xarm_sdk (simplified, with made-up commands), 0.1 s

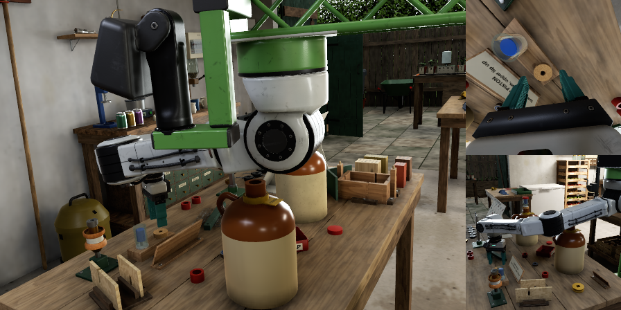R 776 -409 84, 0 0 -100, 67 -75 0, 63. Base. Camera 251 664 551, 24 -94 -24, -97 -23 -8
arm.set_servo_cartesian([776.0, -408.7, 84.0, -179.9, 0.0, 41.7])
arm.set_gripper_position(570)
base.move(0.0, 0.0, 0.0)

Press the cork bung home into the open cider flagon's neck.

arm.set_servo_cartesian([775.8, -409.4, 74.1, -180.2, 0.0, 41.7])
base.move(0.3, 0.1, 0.0)
